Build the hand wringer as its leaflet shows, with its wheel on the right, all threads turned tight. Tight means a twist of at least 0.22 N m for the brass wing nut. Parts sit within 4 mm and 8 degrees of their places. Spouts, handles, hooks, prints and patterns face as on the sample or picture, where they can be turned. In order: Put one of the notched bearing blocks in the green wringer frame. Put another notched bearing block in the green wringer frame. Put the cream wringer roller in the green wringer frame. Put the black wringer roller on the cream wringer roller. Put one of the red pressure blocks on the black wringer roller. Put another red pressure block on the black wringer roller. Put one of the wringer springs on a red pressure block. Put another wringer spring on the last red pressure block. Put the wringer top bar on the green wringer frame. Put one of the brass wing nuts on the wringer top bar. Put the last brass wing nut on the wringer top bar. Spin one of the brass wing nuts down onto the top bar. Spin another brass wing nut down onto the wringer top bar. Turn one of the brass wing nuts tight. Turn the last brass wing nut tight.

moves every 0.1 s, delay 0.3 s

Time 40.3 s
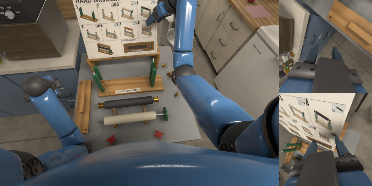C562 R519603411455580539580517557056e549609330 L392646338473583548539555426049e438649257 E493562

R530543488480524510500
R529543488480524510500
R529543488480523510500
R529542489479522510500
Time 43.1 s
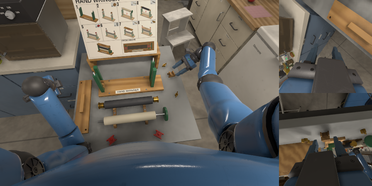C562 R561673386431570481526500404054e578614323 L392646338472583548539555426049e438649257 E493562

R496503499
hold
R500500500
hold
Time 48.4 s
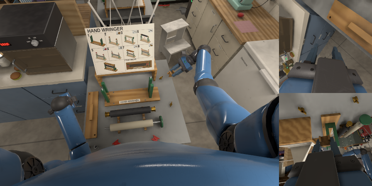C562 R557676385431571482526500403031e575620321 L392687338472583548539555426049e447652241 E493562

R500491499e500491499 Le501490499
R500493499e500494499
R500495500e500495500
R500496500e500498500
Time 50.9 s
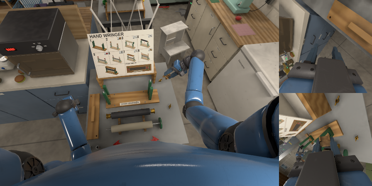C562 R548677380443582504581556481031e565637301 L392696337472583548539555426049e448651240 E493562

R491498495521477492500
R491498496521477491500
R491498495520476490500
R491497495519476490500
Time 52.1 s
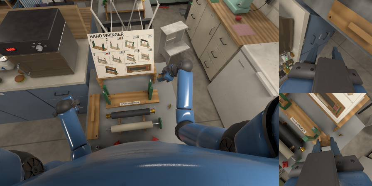C562 R535674374463587533536481591031e555648278 L392696337472583548539555426049e448651240 E493562

R492497496515476484500
R492497496515477483500
R492496496515477482500
R492496496514477482500
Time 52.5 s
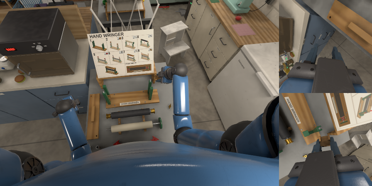C562 R532673372469585542494454589031e554649272 L392696337472583548539555426049e448651240 E493562

R492497496513477482500
R493497497513478481500
R494497497513478480500
R494496497512478479500
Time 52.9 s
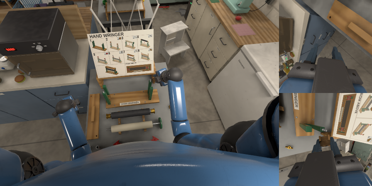C562 R528671371476582551452444567031e553650266 L392696337472583548539555426049e448651240 E493562

R493496496511479478500
R493496496511479478500
R494496497511479478500
R494498497510480478500
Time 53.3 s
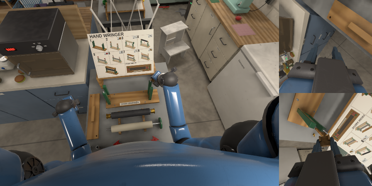C562 R525670369482579559418455535031e553651261 L392696337472583548539555426049e448651240 E493562

R494500497509482479500
R496503497507485482500
R497505498505490488500
R498507499503495494500
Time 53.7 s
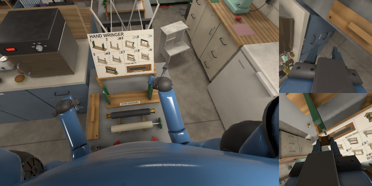C562 R523669368488574566402480505031e554651257 L392696337472583548539555426049e448651240 E493562

hold
R500502500
hold
hold
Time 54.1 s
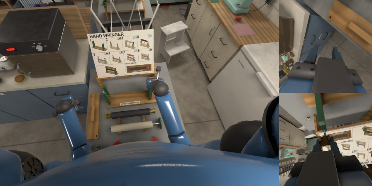C562 R521671367491570571401500487031e555651254 L392696337472583548539555426049e448651240 E493562

hold
R500500500
R500502500
R500503500
R500504499
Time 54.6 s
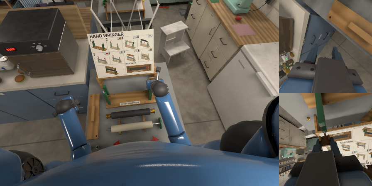C562 R521672367491570570401500487031e555651254 L392696337472583548539555426049e448651240 E493562

R500505499
R500505499499500499500
R500505500
R500505500
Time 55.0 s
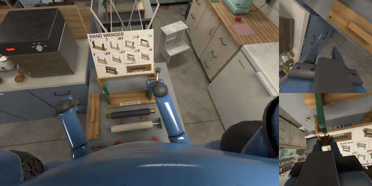C562 R521674367491570571401500487031e555651253 L392696337472583548539555426049e448651240 E493562

R500505500
R500505499
R500505499
R500505500
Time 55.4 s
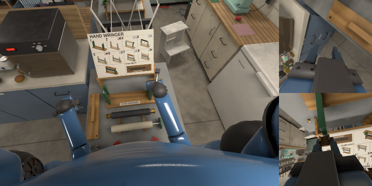C562 R521676367492571570401500488031e555651254 L392696337472583548539555426049e448651240 E493562

R501505500
R501504500
R500504500
R500505500
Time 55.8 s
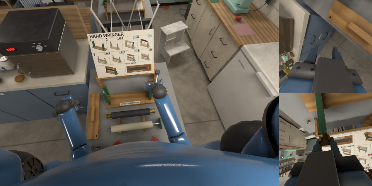C562 R521678367491571570401500488031e555651253 L392696337472583548539555426049e448651240 E493562

R500505499
R500505499
R500504500
R500502500
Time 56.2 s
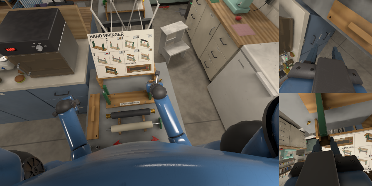C562 R521680367491571570401500487031e555651253 L392696337472583548539555426049e448651240 E493562

R500501500
hold
hold
R500505500
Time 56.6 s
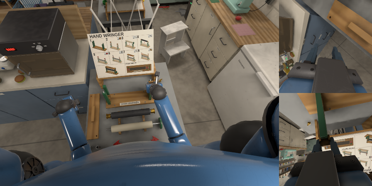C562 R521682367491571570401500487031e555651252 L392696337472583548539555426049e448651240 E493562

R500513500
R500523500
R500530500
R500534500
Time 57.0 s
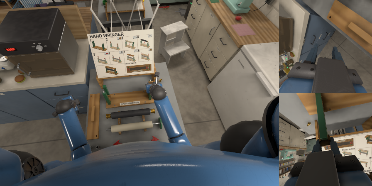C562 R521684367491571570401500487031e555651252 L392696337472583548539555426049e448651240 E493562

R500535500500499501500
R500535500
R500535500
R500531500
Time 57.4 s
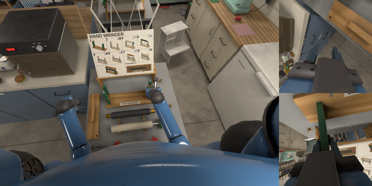C562 R521697367491571570401500487031e555651252 L392696337472583548539555426049e448651240 E493562

R500526500
R500518500
R500510501
hold
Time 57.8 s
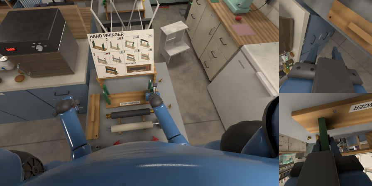C562 R521713367490571570401500487031e555651254 L392696337472583548539555426049e448651240 E493562

R500502500500500500500
hold
hold
R500500501
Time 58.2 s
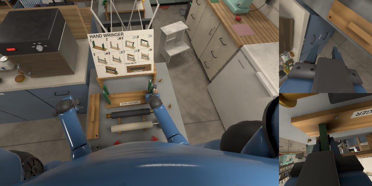C562 R521715368490571570401500487031e554651255 L392696338472583548539555426049e448651241 E493562

hold
hold
hold
R500500500
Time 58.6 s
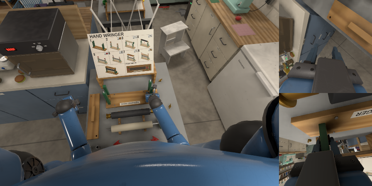C562 R521715367490571570401500487031e554651255 L392696338472583548539555426049e448651240 E493562

hold
hold
hold
R500500500500500500518
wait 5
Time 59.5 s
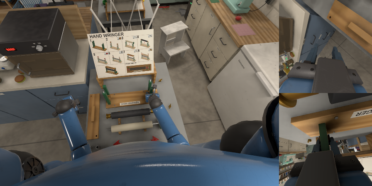C562 R521715367490571570401500487034e554651255 L392696337472583548539555426049e448651240 E493562

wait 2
R501497496500500500521
R502492491
R503484483
R502477476499501501500
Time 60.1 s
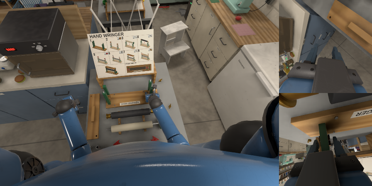C562 R521715367490571570401500487049e554651255 L392696337472583548539555426049e448651240 E493562

R500475470496505504500
R497477469492509507500
R492487474486515511500
R487497480482520514500
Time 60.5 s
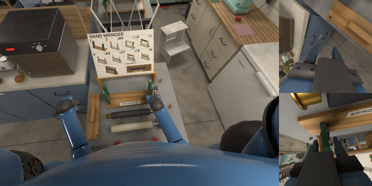C562 R522709360490571570401499487059e558651247 L392696337472583548539555426049e448651240 E493562

R482501480481523513500
R479501476481525512500
R477500469481526511500
R475499465481526509500
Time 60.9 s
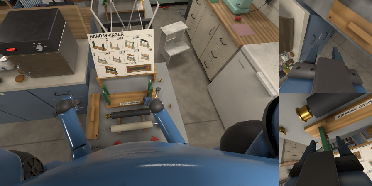C562 R518703347493584554403481516070e559650246 L392696338472583548539555426049e448651240 E493562

R474498462481527507500
R473498462481527506500
R474498464481528504500
R477497467481528502500
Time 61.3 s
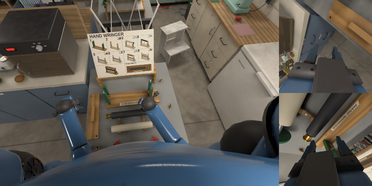C562 R510703335496594534418478552070e558651249 L392696337472583548539555426049e448651240 E493562

R479496470482528500500
R482498473482528498500
R485504477484525497500
R488511481488520497500
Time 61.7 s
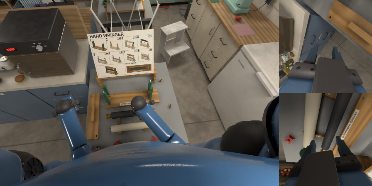C562 R499701319499600508448493585070e553651256 L392696337472583548539555426049e448651240 E493562

R493514487493512498500
R498513494
R500507498499501500500
hold
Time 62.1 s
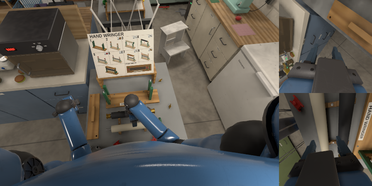C562 R492703308502599485484515598070e548650261 L392696337472583548539555426049e448651240 E493562

hold
hold
hold
R500500501
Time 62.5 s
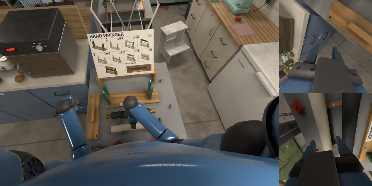C562 R492707307502598482488518598070e547650261 L392696337472583548539555426049e448651240 E493562

R499500501
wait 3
R501505499
R501512497
R502519494
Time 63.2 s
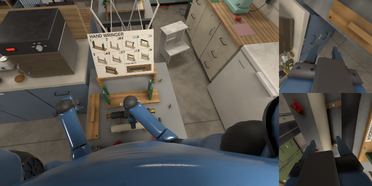C562 R492707307502598483488518598070e547650261 L392696337472583548539555426049e448651240 E493562

R502524493500500501500
R501525494
R501523495
R501518496
